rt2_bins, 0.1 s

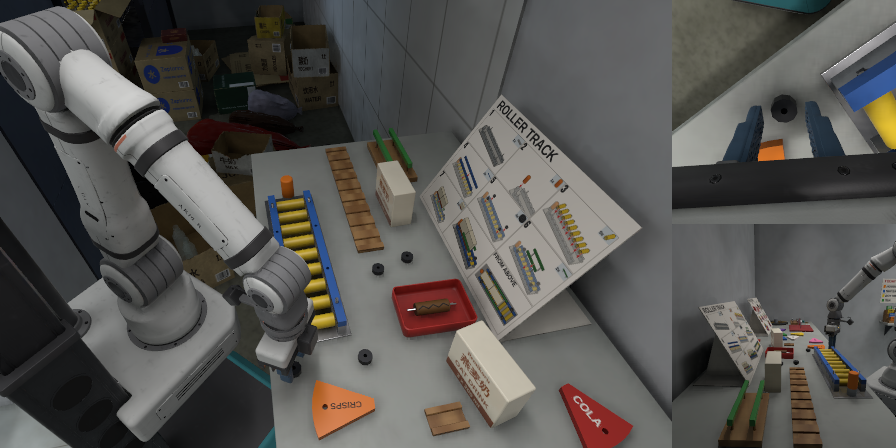R 86 -331 33, 1 0 -100, 97 25 0, 38. Base. Camera -152 -588 683, 60 41 -69, 56 -83 -1

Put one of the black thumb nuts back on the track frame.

0 128 128 123 128 128 128 167 128 128 128
